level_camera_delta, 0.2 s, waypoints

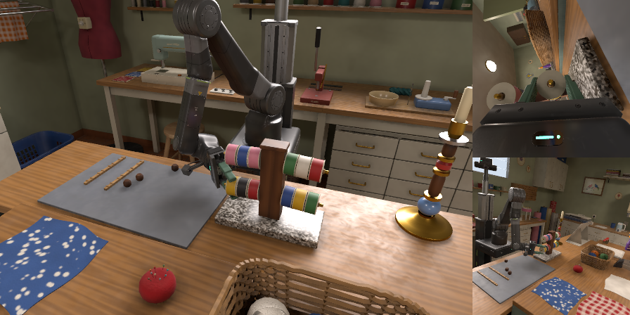R -9 481 717, 41 9 -91, 10 98 14, 52. Base. Camera 570, 0 48 88, 100 0 0

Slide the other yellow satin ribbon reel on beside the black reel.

R500500500500500500511 B500500500
